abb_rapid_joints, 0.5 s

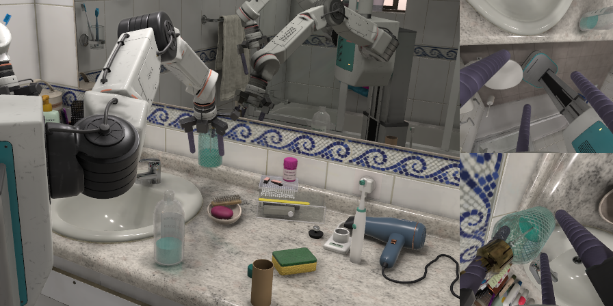R joints 119 18 -26 58 31 -43 32, 777 -629 1023, 36 -21 -91, -82 -53 -21, 89. L joints 136 -1 41 80 13 -79 25, 566 -95 1138, -22 -21 -95, -54 -79 30, 116. Torso joints 802. Camera -753 -169 1551, 89 -31 -33, -32 -95 4
T_ROB_R: MoveAbsJ [119.3,18.3,-26.0,57.7,31.3,-42.8,32.0], vmax, fine, tool0;
T_ROB_R: g_MoveTo 89.4;
T_ROB_L: MoveAbsJ [135.7,-1.4,41.1,80.5,12.6,-79.1,25.2], vmax, fine, tool0;
T_ROB_L: g_MoveTo 116.0;
Set_torso [802.1];

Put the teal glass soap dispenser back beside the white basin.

T_ROB_R: MoveAbsJ [112.2,20.4,-22.3,55.4,31.2,-36.7,28.7], vmax, fine, tool0;
T_ROB_R: g_MoveTo 80.7;
T_ROB_L: MoveAbsJ [135.8,-1.3,41.1,80.6,12.6,-79.1,25.2], vmax, fine, tool0;
